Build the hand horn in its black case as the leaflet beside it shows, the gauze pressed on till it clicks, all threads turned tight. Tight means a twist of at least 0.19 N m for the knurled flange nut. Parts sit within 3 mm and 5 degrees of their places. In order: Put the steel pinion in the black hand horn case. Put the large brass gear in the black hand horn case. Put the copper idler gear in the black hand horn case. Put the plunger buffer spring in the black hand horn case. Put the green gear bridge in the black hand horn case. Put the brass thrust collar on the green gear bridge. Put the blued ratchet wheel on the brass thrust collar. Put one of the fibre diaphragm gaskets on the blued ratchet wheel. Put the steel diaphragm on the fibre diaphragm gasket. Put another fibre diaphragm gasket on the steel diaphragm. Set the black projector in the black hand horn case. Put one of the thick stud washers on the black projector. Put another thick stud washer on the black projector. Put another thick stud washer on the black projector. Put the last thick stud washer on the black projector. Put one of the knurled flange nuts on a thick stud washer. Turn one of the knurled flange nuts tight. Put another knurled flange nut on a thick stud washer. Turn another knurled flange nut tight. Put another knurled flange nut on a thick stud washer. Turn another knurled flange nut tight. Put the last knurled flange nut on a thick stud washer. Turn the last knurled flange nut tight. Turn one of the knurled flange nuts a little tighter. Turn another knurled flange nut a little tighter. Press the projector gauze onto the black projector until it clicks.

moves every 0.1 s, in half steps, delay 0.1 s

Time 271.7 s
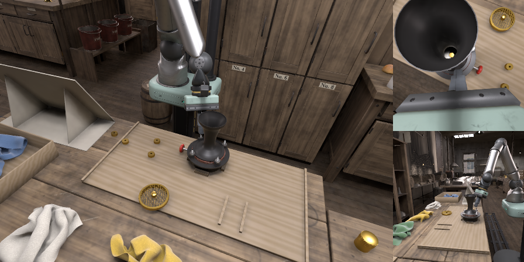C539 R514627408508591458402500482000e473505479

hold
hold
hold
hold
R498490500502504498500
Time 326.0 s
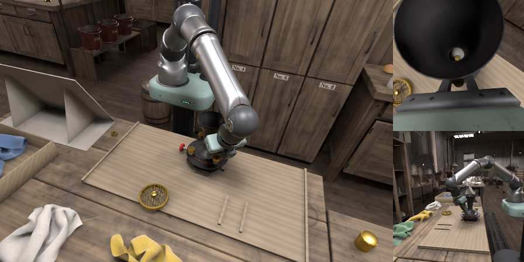C539 R523631385483589542593500537029e498545437

R520500446
R520502469
R511502506
R492498544
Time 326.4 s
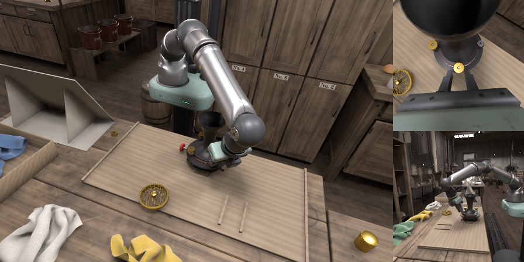C539 R527631378483589542593500537029e502554433

R477498552
R478498530
R491500491
R510502456
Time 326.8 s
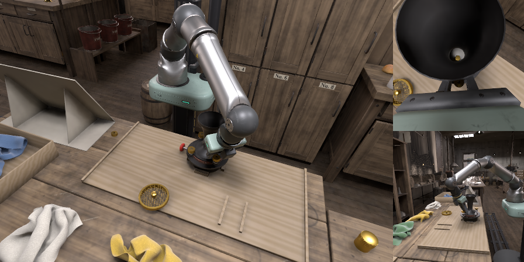C539 R523631385483589542593500537029e498545437

R520502446
R520502469
R509500507
R492498544
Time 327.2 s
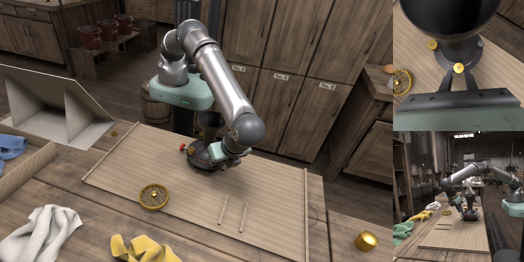C539 R527631378484589542593500537029e502554433

R479500552
R478500530
R489500492
R508500456
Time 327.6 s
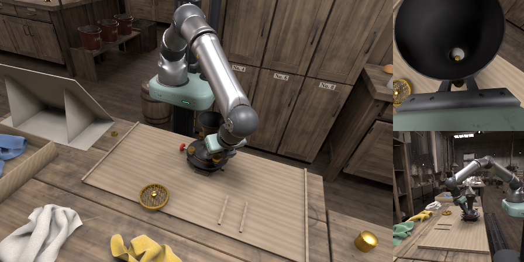C539 R523631386483589542593500537029e498544437

R522500446
R520502469
R509500507
R492498542
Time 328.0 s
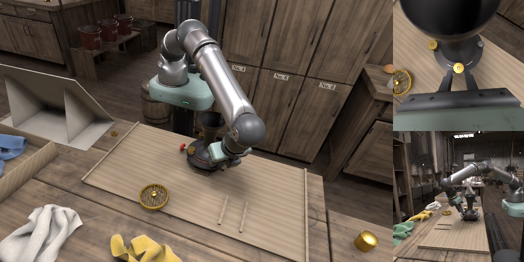C539 R527631378483589542593500537029e502554433

R479500552
R480500529
R489500492
R508500456
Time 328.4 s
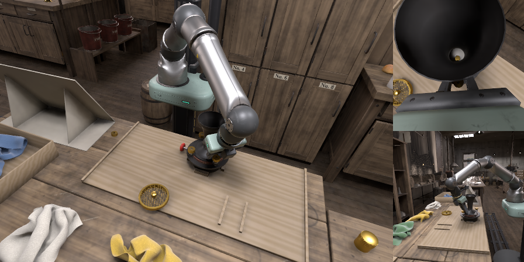C539 R524631386483589542593500537029e499544437

R520500446
R520502469
R511500506
R494498543
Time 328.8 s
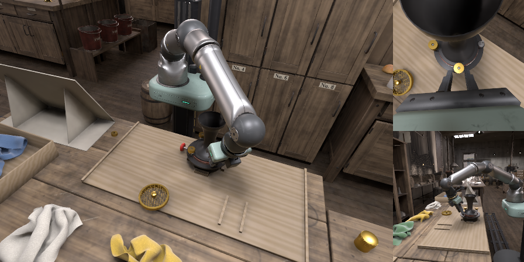C539 R526631378483589542593500537029e502554433

R479500552
R478500532
R489500492
R508500456
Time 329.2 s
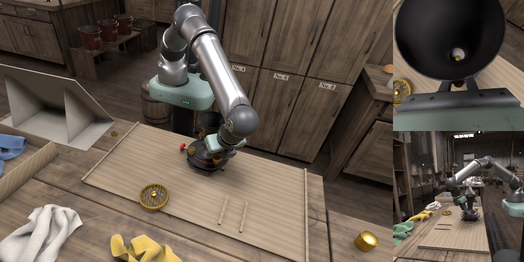C539 R524631386483589542593500537029e499544437

R520500446
R520500469
R516500496
hold
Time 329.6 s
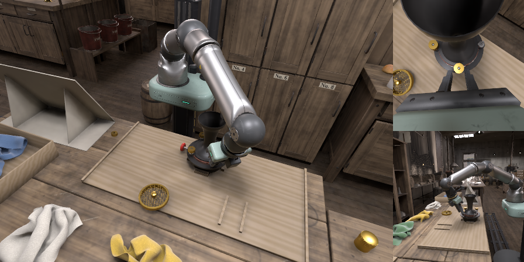C539 R527631378483589542593500537029e502554433

hold
hold
R491500532
R478500558
